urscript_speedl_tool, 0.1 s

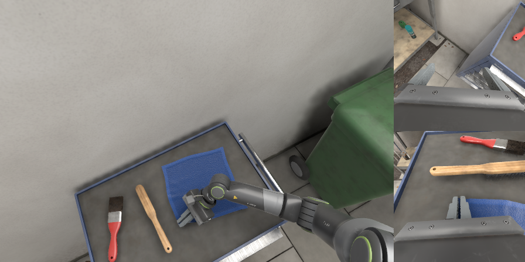R -127 928 153, -65 64 -41, -53 0 85, 5. L -346 844 -319, -46 76 46, 54 -17 83, 110. Camera 1906, -7 87 49, 100 8 0

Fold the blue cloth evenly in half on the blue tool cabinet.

speedl(in_tool([0.077, 0.077, -0.078, 0.00, 0.00, 0.00]), a=5) # right
rq_move(239) # right
speedl(in_tool([0.000, 0.000, 0.000, 0.00, 0.00, 0.00]), a=5) # left
rq_move(0) # left
